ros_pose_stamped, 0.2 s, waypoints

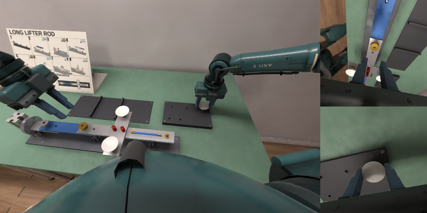R 436 -275 51, 0 0 -100, -29 -96 0, 47. L 379 227 196, -10 -33 -94, 96 -28 0, 28. Base. Head -10 50. Camera 105 -13 486, 63 -11 -77, -17 -98 0
right_pose: {position: {x: 0.4360, y: -0.2747, z: 0.0512}, orientation: {x: 0.989, y: -0.145, z: 0.003, w: 0.000}}
right_gripper: {position: 0.0465}
left_pose: {position: {x: 0.3790, y: 0.2272, z: 0.1960}, orientation: {x: 0.788, y: 0.590, z: -0.141, w: 0.103}}
left_gripper: {position: 0.0278}
base: {forward: 0.0000, left: 0.0000, turn_left: 0.000}
head: {pan: -0.173, tilt: 0.873}

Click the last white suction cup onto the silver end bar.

right_pose: {position: {x: 0.4279, y: -0.2631, z: 0.0652}, orientation: {x: 0.989, y: -0.146, z: 0.002, w: 0.000}}
right_gripper: {position: 0.0369}
left_pose: {position: {x: 0.3796, y: 0.2275, z: 0.1967}, orientation: {x: 0.788, y: 0.590, z: -0.141, w: 0.103}}
base: {forward: -0.0001, left: 0.0000, turn_left: 0.000}
